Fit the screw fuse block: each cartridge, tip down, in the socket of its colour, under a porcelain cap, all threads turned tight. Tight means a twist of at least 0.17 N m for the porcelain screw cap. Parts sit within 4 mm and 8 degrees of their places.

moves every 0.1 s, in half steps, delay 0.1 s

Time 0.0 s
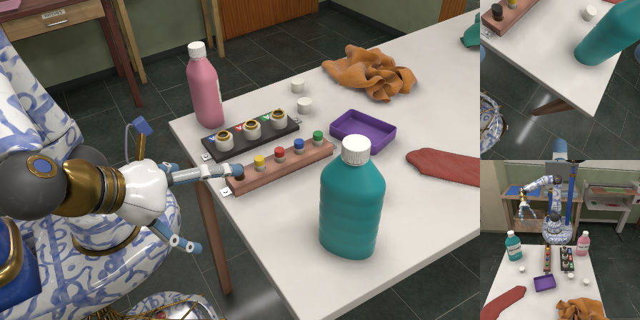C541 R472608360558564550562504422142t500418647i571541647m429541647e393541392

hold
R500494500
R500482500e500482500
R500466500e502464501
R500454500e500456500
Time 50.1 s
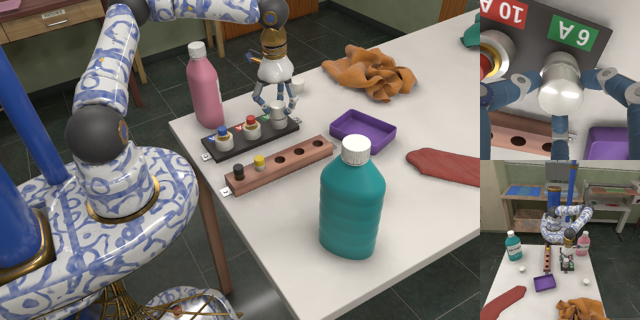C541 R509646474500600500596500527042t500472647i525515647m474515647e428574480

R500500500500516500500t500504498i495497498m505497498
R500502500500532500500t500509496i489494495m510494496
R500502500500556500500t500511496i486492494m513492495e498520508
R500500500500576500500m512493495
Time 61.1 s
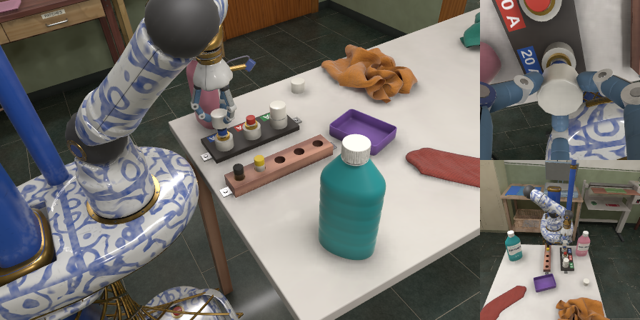C541 R473637455500600500471500404036t500474646i523513646m477513646e477546380

R501532502
R500524500
R501520498
R500516500500502500500
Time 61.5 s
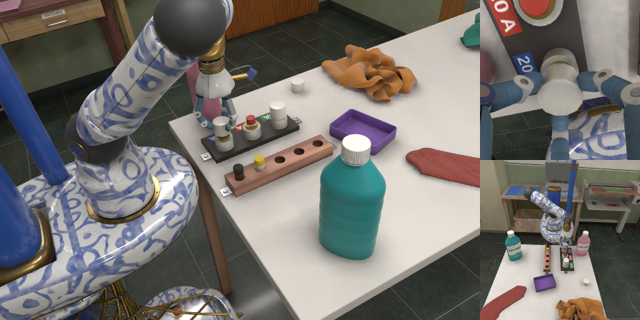C541 R473643456500600499472500404036t500474646i523513646m477513646e479547382

R500510500500516500500
R500502500500538500500
R500502500500570500500
R500502500500596500500
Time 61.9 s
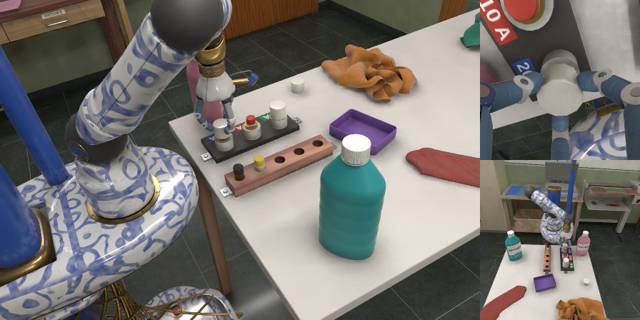C541 R473644456500600500447500415036t500474646i523513646m477514646e476544384

R500502500500610500500
R500502500500614500500t500519492i477487488m522485488
R500502500500616500500
R500502500498612499500
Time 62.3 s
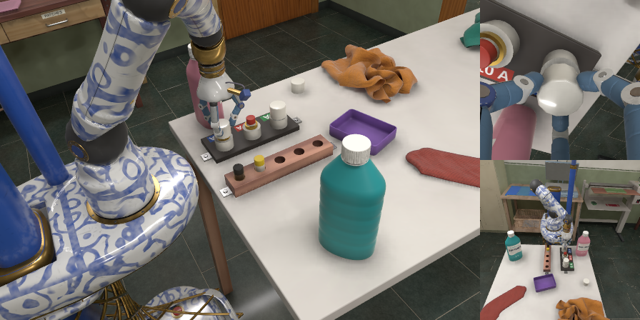C541 R473644456500600500402500481036t500474646i523513646m477513646e465534390

R500502500498612499500
R500502500500612500500
R500502500500614500500
R500502500500614500500
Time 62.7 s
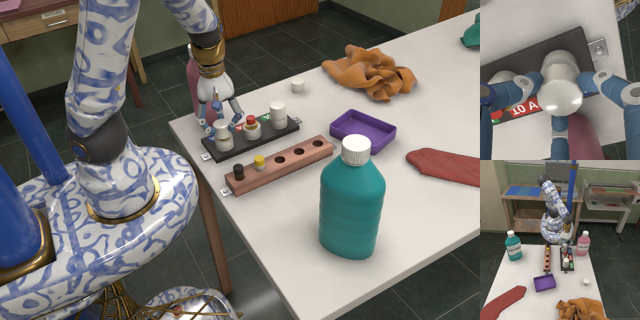C541 R473644455500600499419501558036t500474646i522513646m477513646e453527398

R499502502500614500500
R499502502500614500500
R500502500500612500500
R500502500500614500500
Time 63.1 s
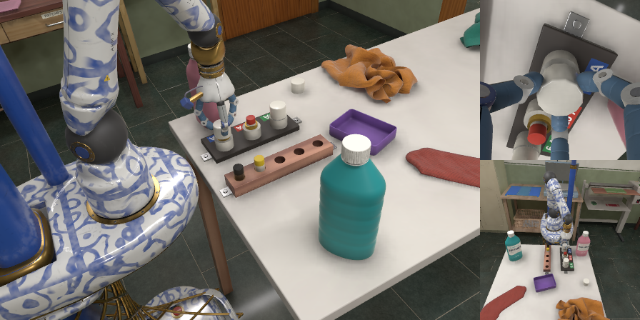C541 R473644455501600499488501599036t500474646i523513646m477513646e445524405

R499502502500612500500
R499502502500612500500
R500502500502614501500
R500502500502610501500
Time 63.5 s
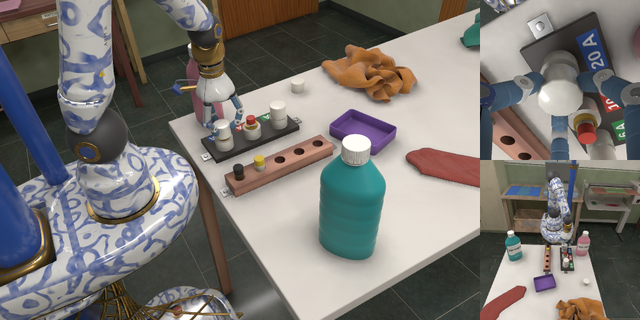C541 R473644455500600500564500577036t500474646i522513646m477513646e441523409

R499502502500592500500
R501502502500568500500
R500502500500538500500
R500502500m523487488
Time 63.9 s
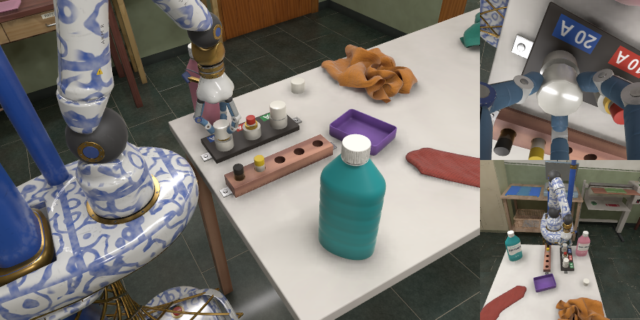C541 R473645455501600499593500536036t500474646i522513646m477513646e440523410

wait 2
R500500500t500510496i488493495m512493495
R500498500t500499500i499500500m500499500
R500498500i501500500m499500500
R500498500t500499500i501501500m499501500
Rt500499500i501501500m499501500
R500498500500498500500t500498500i502501500m498501500
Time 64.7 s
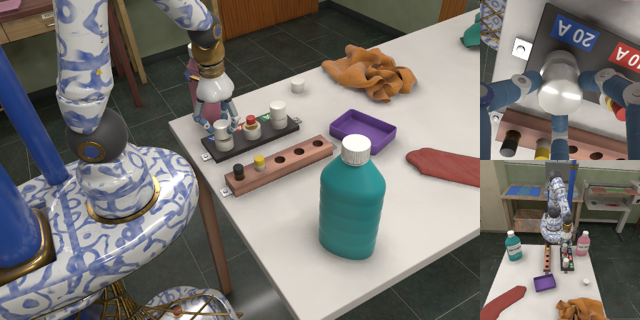C541 R473644455500600499594500535041t500472646i525515646m475515646e439523410

R500498500500486500500t500494500i505503500m495503500
R500500500500466500500i505502500m496502500e509502492
R500500500500434500500
R500500500500404500500
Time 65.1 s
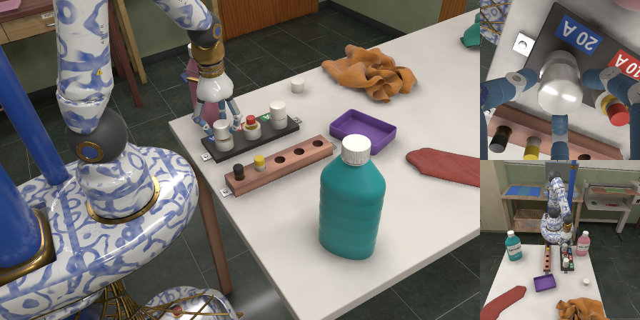C541 R473644455501600499582500558052t500466646i529517646m471517646e440523409

R500500500500390500500
R500500500500388500500
R502500499500390500500
R500500500500388500500e525506480
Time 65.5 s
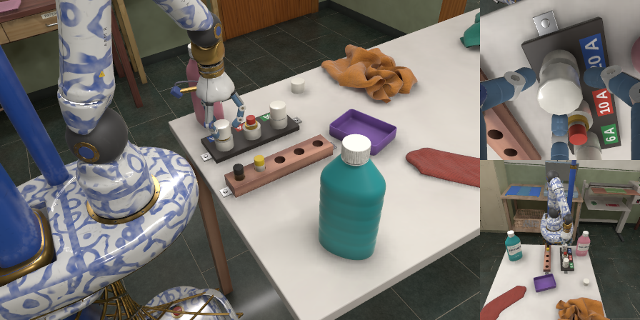C541 R473644455501600500514500599052t500466646i530517646m470517647e443524407

R500500500500388500500
R501498498500388500500
R500498500500388500500
R500500500500390500500
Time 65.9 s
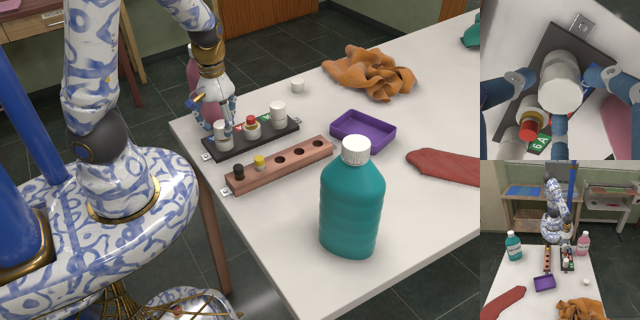C541 R473644455500600500437500578052t500466646i530517646m470517647e449525402

R500500500500388500500
R500500500500388500500e553526461
R500500500500390500500
R502500501500390500500
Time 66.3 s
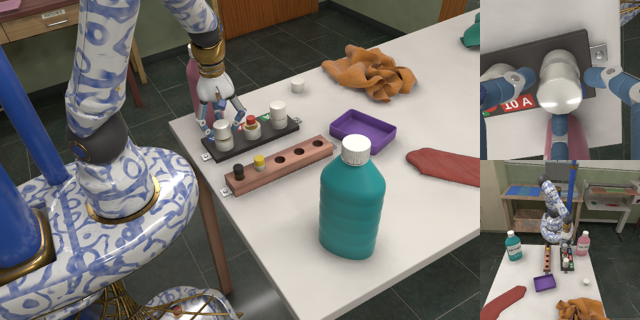C541 R473644456500600500400500507052t500466646i530517646m470517647e459530394

R500500500500388500500
R500500500500388500500
R501500498500390500500
R500500500500392500500
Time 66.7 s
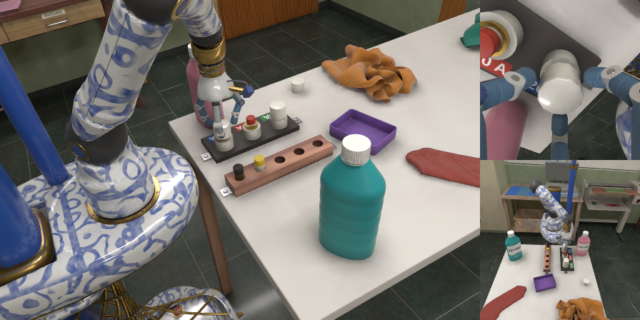C541 R473644456500600499427500432052t500466646i530517646m470517647e471539386

R500500500500412500500
R500500500500436500500
R500500500500462500500
R498500499500482500500
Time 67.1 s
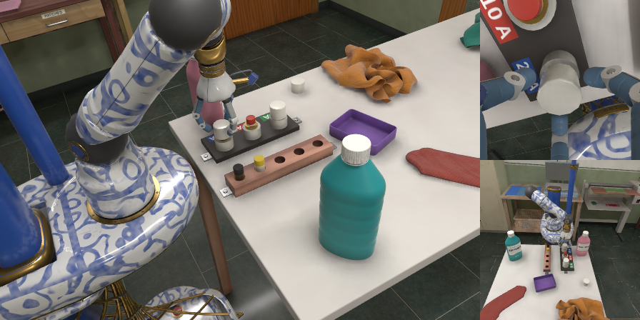C541 R473644456500600499469500405052t500466646i530517646m470517647e478546383

R500500500500494500500
hold
hold
hold
Rt500505500i496498500m504498500
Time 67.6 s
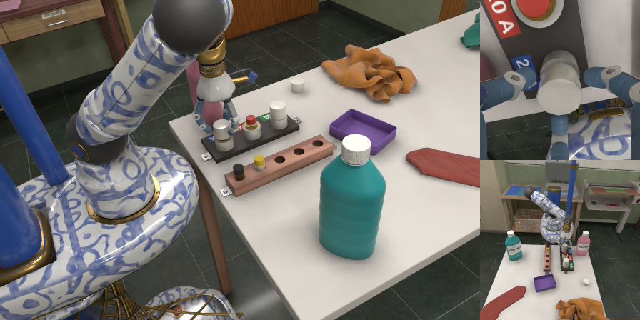C541 R473644456500600499471500404052t500466646i530517646m470517647e478547383

R500502500
Ri496498500m504498500
Rt500504500i496498500m504498500
Rt500504500i496498500m504498500
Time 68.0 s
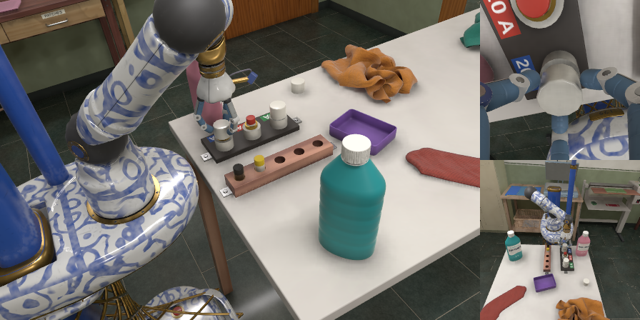C541 R473645456500600499471500404043t500471646i526515646m474515647e479547383

R500500500500502500500t500502499i497498499m504498499
R500500500500516500500t500506498i493496497m508495497
R500500500500534500500t500508497i489494495m512493495
R500500500500564500500t500509497i488494495m512492495
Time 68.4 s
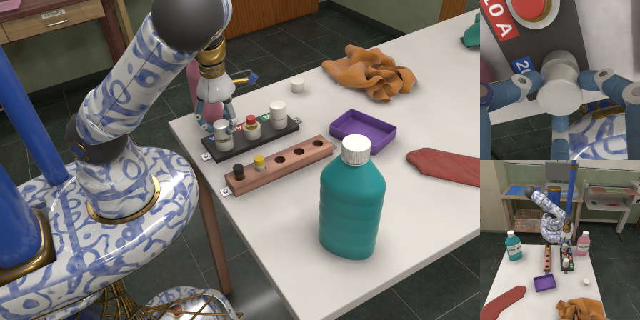C541 R473645456500600499460500408039t500473646i524513646m476514646e477545384

R500500500500592500500m513492494
R500500500500604500500t500509497
R500500500500606500500
R500498500500604500500m512492495
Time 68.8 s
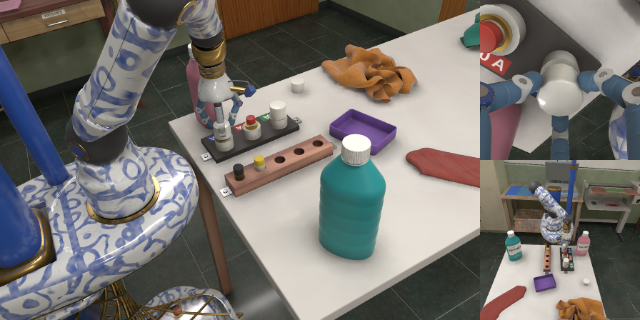C541 R473645456500600500410500457038t500473646i523513646m476514646e467536389

R499500502498604499500
R499500502498604499500
R499500502500606500500
R499500502500606500500
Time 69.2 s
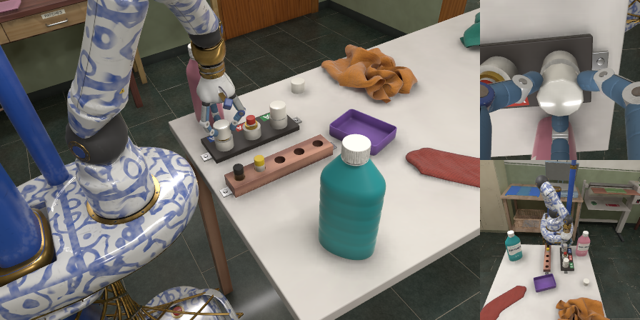C541 R473645456500600499405501532038t500473646i524513646m477514646e457529397

R500500500500606500500
R500500500500604500500
R499500502500604500500
R501500502500606500500
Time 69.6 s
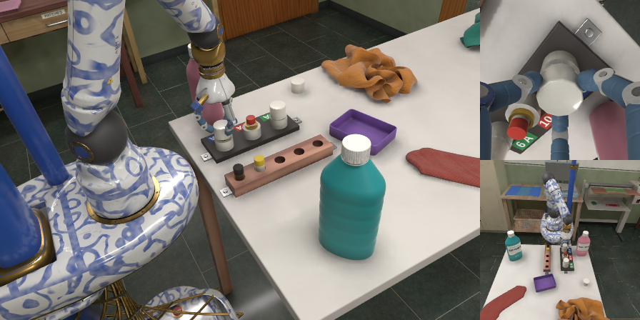C541 R473645455500600499456501590038t500473646i524513646m476513646e448525404

R501500502500604500500
R500500500500604500500
R500500500500604500500
R499500502500606500500
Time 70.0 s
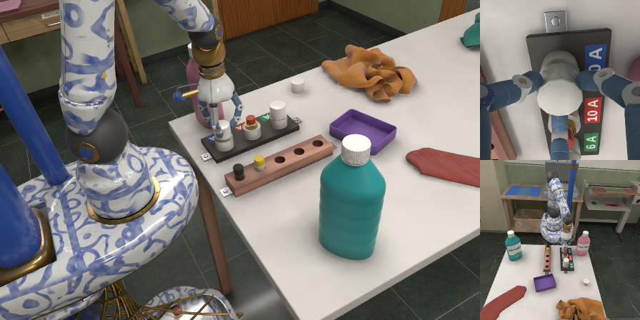C541 R473645456500600499531501595038t500473646i524513646m476513646e443524408

R502500501500604500500
R502500501500592500500
R500500500500580500500
R500500500500562500500
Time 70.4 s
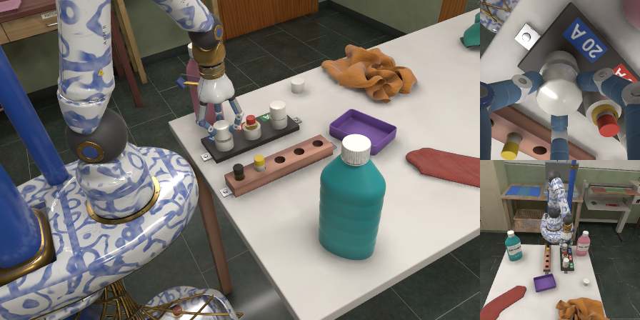C541 R473645456500600499585500553038t500473646i523513646m476513646e441523410

R500500500500544500500
R500500500500524500500
hold
hold
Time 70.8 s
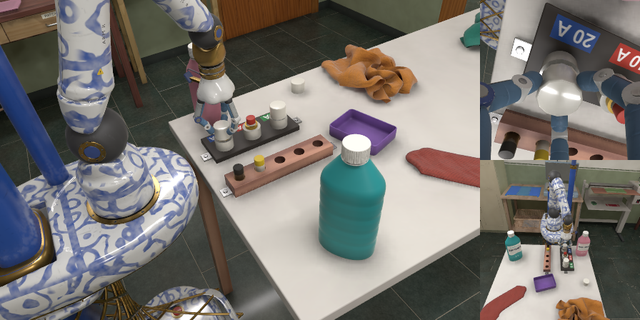C541 R473645456500600499594500534038t500473646i523513646m476513646e440523410

R500498500t500507497i492496497m509495496
R500496500t500502499i497499499m503498499
Rt500499500i501500500m499500500
R500496500t500499500i501501500m499500500
Rt500498500i502501500m499501500
R500498500500498500500t500498500i502501500m499501500
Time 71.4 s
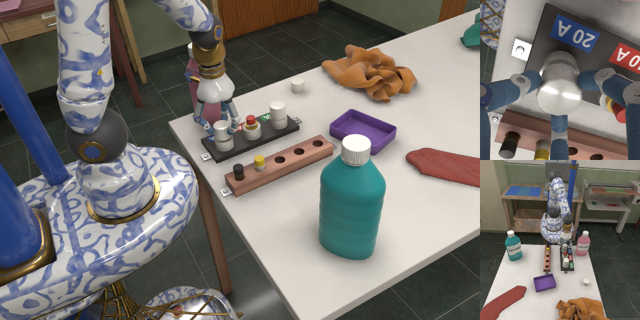C541 R473645456500600499594500535042t500471646i525514646m474514646e440523410

R500498500500484500500t500496500i504502500m496502500
R500500500500466500500t500496500i504502500m497502500e507500492
R500500500500434500500i503502500m497502500
R500500500500406500500
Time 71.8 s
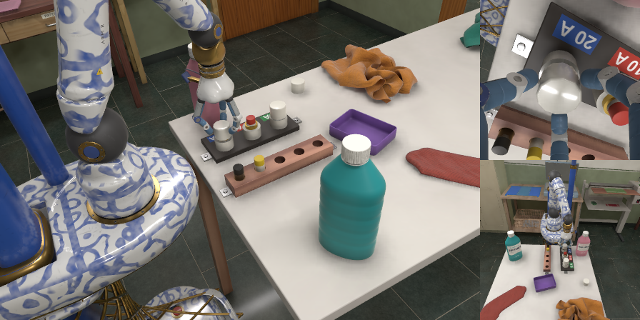C541 R473645456500600499586500551050t500467646i528516646m471516646e441523409

R500500500500390500500m499501500
R500500500500388500500
R500500500500388500500e517504484
R500500500500388500500
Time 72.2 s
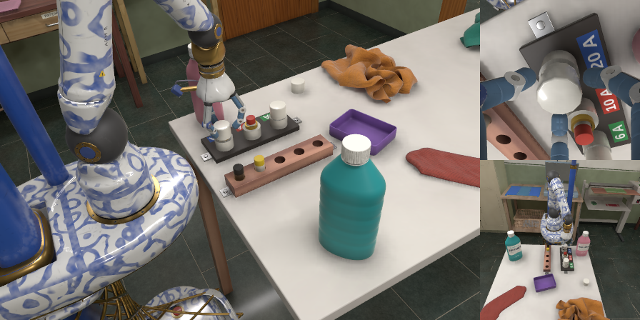C541 R473645456500600499525501597052t500466646i529516646m470517647e443524407

R500500500500388500500
R500498500500388500500
R500498500500388500500
R501500498500390500500e541514468
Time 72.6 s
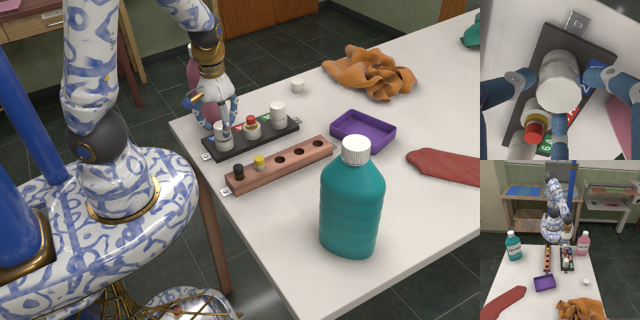C541 R473645456501600499445501584052t500466646i529516646m470517647e448525403

R501500498499390502500
R501500498499390502500
R500500500500390500500
R500500500502390501500
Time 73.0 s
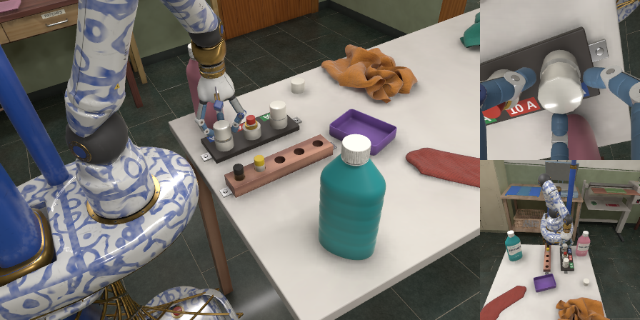C541 R473645456500600499402500518052t500466646i529517646m470517647e459530395

R500500500502388501500
R500500500500388500500
R499500502500390500500
R500498500500392500500
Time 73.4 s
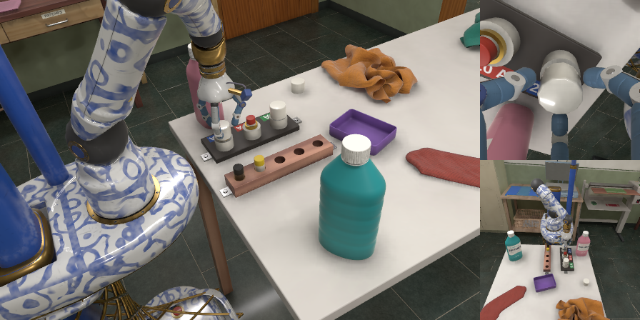C541 R473645456500600499420500440052t500466646i529517646m470517647e471539387

R501498498500412500500
R500500500500436500500
R499502502500464500500
R500500500500482500500
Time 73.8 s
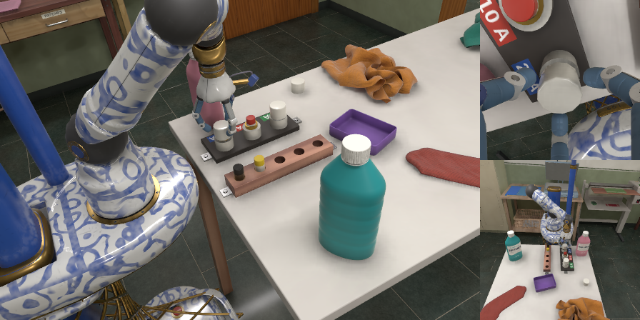C541 R473645456500600499466499406052t500466646i529517646m470517647e477545384

R500498500500492500500
R500500500
R500500500
hold
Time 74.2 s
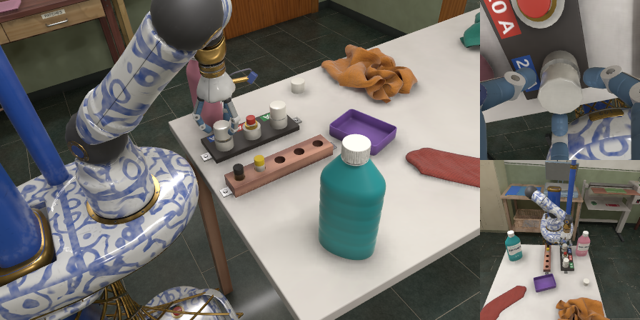C541 R473645456500600499472499404052t500466646i529517646m470517647e478546384

Rt500502500i498499500m502499500
R500502500t500504500i496498500m504498500
R500504500t500504500m504498500
Rt500504500i497498500m504498500
Rt500504500i497498500m504498500
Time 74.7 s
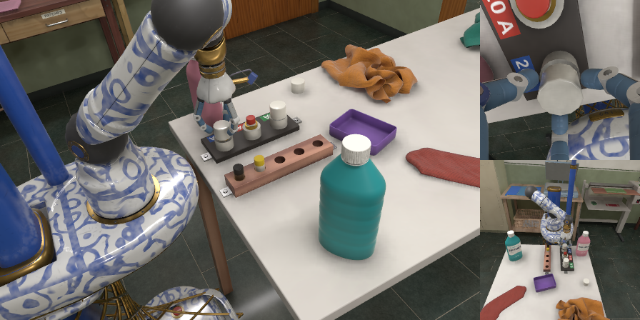C541 R473645456500600499471499404045t500470646i526515646m473515647e478546384

Rt500504500i497498500m504498500
R501500498500502500500t500501500m503498499
R501500498500516500500t500505498i493496497m508495496
R500500500500534500500t500509496i488494495m514492494
R500500500500564500500t500510496i487494495
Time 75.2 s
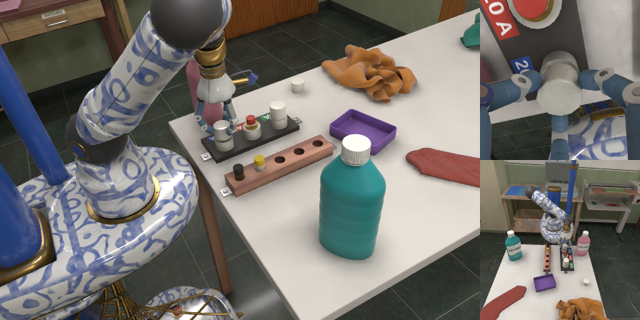C541 R473645456500600499464499407040t500472646i524513646m475514646e476544384

R500500500500592500500
R500500500500604500500
R500500500500604500500
R500500500500606500500
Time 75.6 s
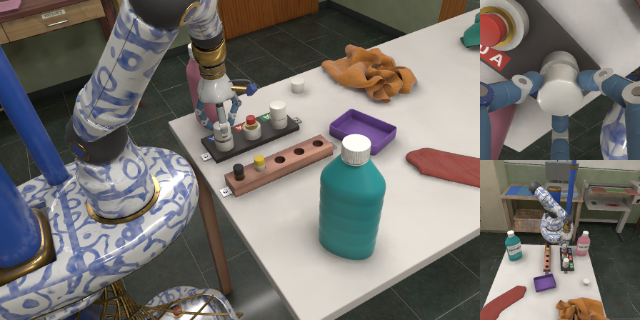C541 R473645456500600500415500448038t500473646i524513646m476514646e467536390

R500500500500606500500
R500500500500606500500
R500500500498606499500
R499500502498604499500
